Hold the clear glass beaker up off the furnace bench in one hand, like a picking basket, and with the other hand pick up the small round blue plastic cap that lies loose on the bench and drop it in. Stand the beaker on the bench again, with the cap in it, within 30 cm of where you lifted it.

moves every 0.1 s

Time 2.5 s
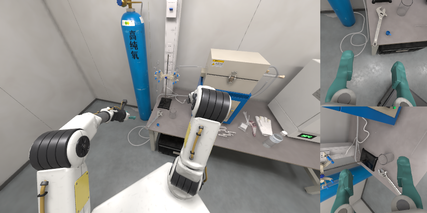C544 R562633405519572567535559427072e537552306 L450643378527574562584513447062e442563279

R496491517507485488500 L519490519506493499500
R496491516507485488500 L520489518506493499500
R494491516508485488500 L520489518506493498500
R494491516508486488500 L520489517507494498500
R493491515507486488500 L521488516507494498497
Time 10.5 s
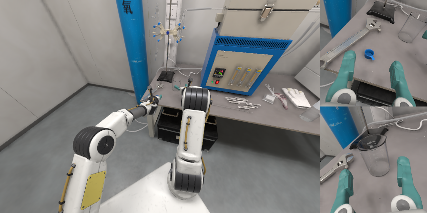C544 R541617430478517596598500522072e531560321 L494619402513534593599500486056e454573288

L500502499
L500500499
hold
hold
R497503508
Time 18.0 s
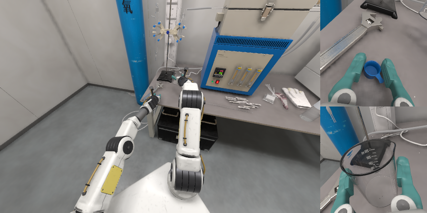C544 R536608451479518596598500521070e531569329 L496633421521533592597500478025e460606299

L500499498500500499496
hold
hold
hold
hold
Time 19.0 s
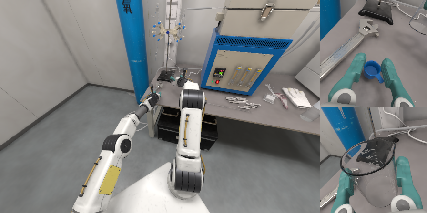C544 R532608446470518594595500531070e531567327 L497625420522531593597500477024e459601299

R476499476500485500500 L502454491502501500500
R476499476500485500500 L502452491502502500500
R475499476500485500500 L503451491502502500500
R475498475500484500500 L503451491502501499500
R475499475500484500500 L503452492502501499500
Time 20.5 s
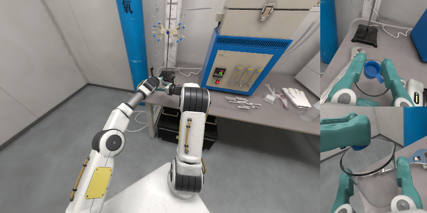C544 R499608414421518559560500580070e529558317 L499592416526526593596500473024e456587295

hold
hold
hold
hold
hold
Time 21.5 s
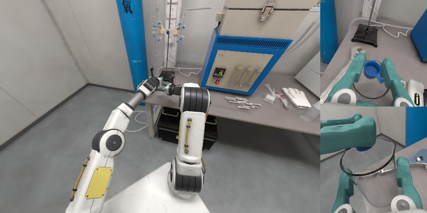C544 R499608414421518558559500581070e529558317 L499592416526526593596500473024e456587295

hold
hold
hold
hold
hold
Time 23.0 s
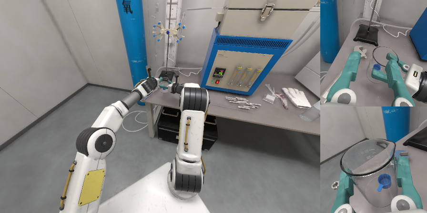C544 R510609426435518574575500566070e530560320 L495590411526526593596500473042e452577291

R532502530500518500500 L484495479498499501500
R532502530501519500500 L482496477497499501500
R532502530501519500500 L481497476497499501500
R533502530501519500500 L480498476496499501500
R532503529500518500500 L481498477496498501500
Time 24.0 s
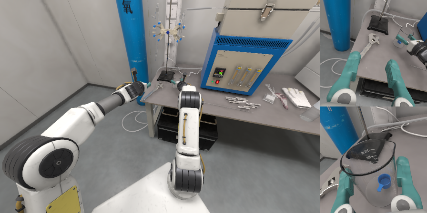C544 R536618451479517596598499522070e531573332 L478588391521535591597500477042e442556271

R501516500 L491499489498500500500
R500514499 L494498492
R499508499 L497499495
hold
hold
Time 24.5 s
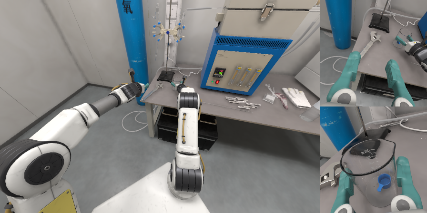C544 R536623451479517596598499521070e531576334 L476588388521537590597500477042e440555268

hold
R500499499
hold
hold
R500499499500500500500 L500499500
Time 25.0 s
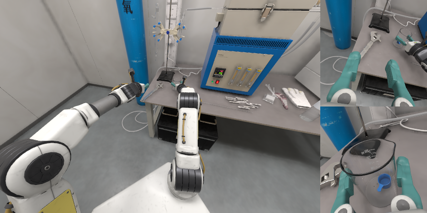C544 R536623451479517596598499521070e531576334 L476588388521537590597500477042e440555268

hold
hold
hold
R500499499500500500510
hold
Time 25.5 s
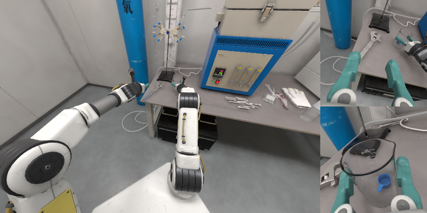C544 R536623451479517596598500521070e531576334 L476588389521537590597500477042e440555269

R501498495
R502497488
R504495479
R505491472e504479484
R507486465
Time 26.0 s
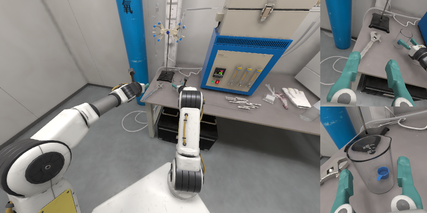C544 R538622442479517596598500521072e531570330 L476588389521537590597500477042e440555268

R508481461
R509477460
R508475462
R507477467
R506482476
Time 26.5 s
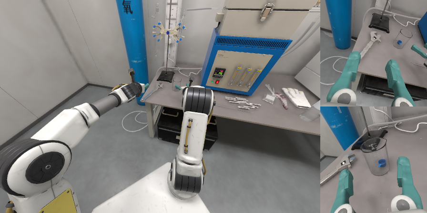C544 R542612424479517596598500521072e531557316 L476588389521537590597500477042e440555269

R504488485
hold
R500497497
hold
hold
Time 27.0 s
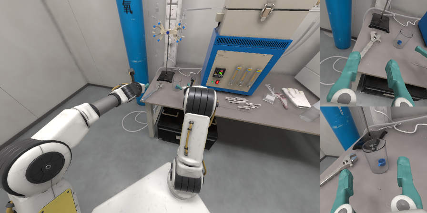C544 R543610422479517596598500521072e531554312 L476588389521537590597500477042e440555269

hold
hold
hold
hold
hold
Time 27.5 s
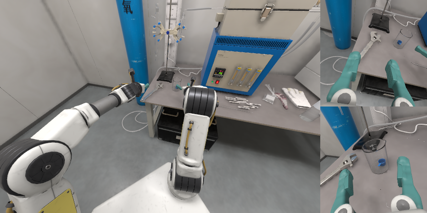C544 R543610422479517596598500521072e531554312 L476588389521537590597500477042e440555269

hold
hold
hold
hold
hold
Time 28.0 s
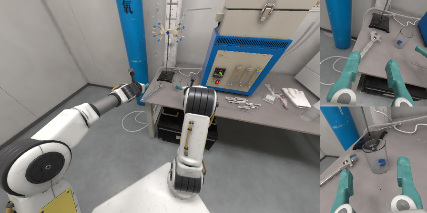C544 R543610422479517596598500521072e531554312 L476588389521537590597500477042e440555269

hold
hold
hold
hold
hold
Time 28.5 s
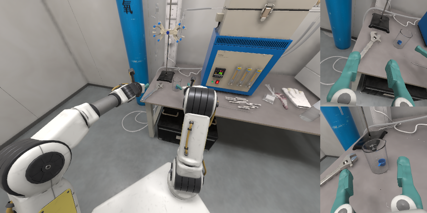C544 R543610422479517596598500521072e531554312 L476588389521537590597500477042e440555269

done
